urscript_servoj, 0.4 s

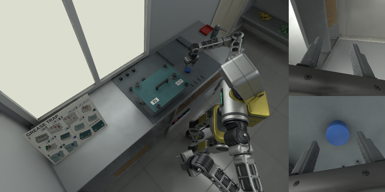R joints 86 107 -108 118 81 -71 66, 251 -472 75, 0 0 -100, -80 -60 0, 68. L joints 105 107 -83 136 100 -90 -114, 289 366 262, 29 -11 -95, -54 80 -26, 50. Torso joints 469. Base. Camera 460 562 1219, 8 -50 -86, -98 -18 1
servoj([1.5043, 1.8630, -1.8765, 2.0590, 1.4105, -1.2376, 1.1485]) # right
rq_move(96) # right
servoj([1.8243, 1.8590, -1.4425, 2.3710, 1.7426, -1.5698, -1.9958]) # left
rq_move(140) # left
set_torso([0.469])
set_base([0.000, 0.000, 0.0000])

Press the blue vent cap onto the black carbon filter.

servoj([1.4756, 1.8364, -1.9303, 2.0344, 1.3823, -1.1581, 1.1618]) # right
servoj([1.8293, 1.8531, -1.4334, 2.3668, 1.7511, -1.5809, -1.9926]) # left
set_torso([0.465])
set_base([0.000, 0.000, -0.0003])
